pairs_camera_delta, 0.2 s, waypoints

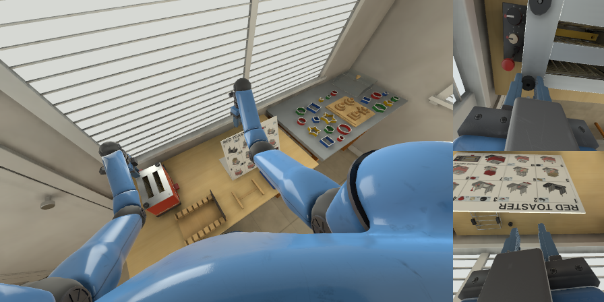R 70 -161 860, 0 56 83, -74 56 -37, 36. L -494 122 826, 0 56 83, 46 73 -50, 25. Base. Camera 952, 0 -56 -83

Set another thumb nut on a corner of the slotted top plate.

R: position x=-1 y=+0 z=+0 | L: position x=+0 y=+1 z=+1 rotation rx=+0.0 ry=+13.8 rz=+20.3 grip=-25 | base forward=+0 left=+0 turn_left=+0.0
